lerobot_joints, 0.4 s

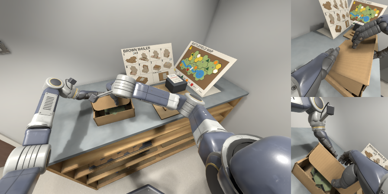R joints 19 72 -67 100 31 -86 53, 554 -5 993, 25 6 -97, 94 21 25, 62, tips 15 8 125, 21 84 125, 4 84 125, -13 85 122, -28 87 109. L joints 14 66 -31 42 75 -95 -9, 587 77 920, -55 -41 -73, -73 66 19, 30, tips 56 -104 74, 26 -144 96, 4 -154 102, -17 -145 98, -40 -122 85. Torso joints 513. Base. Head -19 43. Camera 112 -27 1380, 69 -25 -68, -33 -94 0
{"right_j1.pos": 19.1, "right_j2.pos": 72.3, "right_j3.pos": -66.8, "right_j4.pos": 100.4, "right_j5.pos": 31.4, "right_j6.pos": -85.5, "right_j7.pos": 53.0, "right_grip.pos": 64, "right_thumb_x.pos": 14.8, "right_thumb_y.pos": 7.5, "right_thumb_z.pos": 125.0, "right_index_x.pos": 20.8, "right_index_y.pos": 84.4, "right_index_z.pos": 125.1, "right_middle_x.pos": 4.2, "right_middle_y.pos": 84.0, "right_middle_z.pos": 125.2, "right_ring_x.pos": -12.5, "right_ring_y.pos": 85.1, "right_ring_z.pos": 121.7, "right_little_x.pos": -27.9, "right_little_y.pos": 87.1, "right_little_z.pos": 109.4, "left_j1.pos": 14.3, "left_j2.pos": 66.4, "left_j3.pos": -30.7, "left_j4.pos": 42.3, "left_j5.pos": 74.7, "left_j6.pos": -94.9, "left_j7.pos": -9.5, "left_grip.pos": 31, "left_thumb_x.pos": 55.6, "left_thumb_y.pos": -103.7, "left_thumb_z.pos": 74.5, "left_index_x.pos": 26.3, "left_index_y.pos": -144.1, "left_index_z.pos": 95.8, "left_middle_x.pos": 4.0, "left_middle_y.pos": -153.5, "left_middle_z.pos": 101.7, "left_ring_x.pos": -17.5, "left_ring_y.pos": -144.6, "left_ring_z.pos": 97.5, "left_little_x.pos": -39.8, "left_little_y.pos": -122.5, "left_little_z.pos": 85.4, "t1.pos": 512.7, "forward.pos": 0.0, "left.pos": 0.0, "turn_left.pos": 0.0, "pan.pos": -19.5, "tilt.pos": 42.7}

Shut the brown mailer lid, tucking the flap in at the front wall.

{"right_j1.pos": 20.8, "right_j2.pos": 71.0, "right_j3.pos": -69.5, "right_j4.pos": 102.5, "right_j5.pos": 28.1, "right_j6.pos": -83.1, "right_j7.pos": 55.1, "right_grip.pos": 44, "right_thumb_x.pos": 15.4, "right_thumb_y.pos": 15.0, "right_thumb_z.pos": 124.3, "right_index_x.pos": 20.8, "right_index_y.pos": 80.4, "right_index_z.pos": 125.1, "right_middle_x.pos": 4.2, "right_middle_y.pos": 82.0, "right_middle_z.pos": 125.2, "right_ring_x.pos": -12.5, "right_ring_y.pos": 78.9, "right_ring_z.pos": 121.7, "right_little_x.pos": -27.9, "right_little_y.pos": 81.2, "right_little_z.pos": 109.4, "left_j1.pos": 14.4, "left_j2.pos": 66.4, "left_j3.pos": -30.7, "left_j4.pos": 42.6, "left_j5.pos": 74.7, "left_j6.pos": -95.1, "left_j7.pos": -9.2, "left_grip.pos": 31, "left_thumb_x.pos": 55.4, "left_thumb_y.pos": -103.8, "left_thumb_z.pos": 74.5, "left_index_x.pos": 27.5, "left_index_y.pos": -141.9, "left_index_z.pos": 98.4, "left_middle_x.pos": 4.1, "left_middle_y.pos": -153.7, "left_middle_z.pos": 101.5, "left_ring_x.pos": -17.7, "left_ring_y.pos": -144.3, "left_ring_z.pos": 97.8, "left_little_x.pos": -39.7, "left_little_y.pos": -122.6, "left_little_z.pos": 85.2, "t1.pos": 511.2, "forward.pos": -0.1, "left.pos": 0.2, "turn_left.pos": 0.0, "pan.pos": -19.4, "tilt.pos": 42.7}
